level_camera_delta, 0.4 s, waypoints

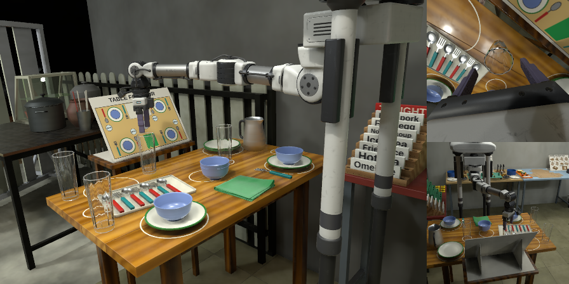R -289 281 1300, 0 100 -1, 1 1 100, 93. Base. Camera 1216, -1 27 96, 100 5 0

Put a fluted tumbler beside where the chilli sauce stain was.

R498571502500500500500 B500500500
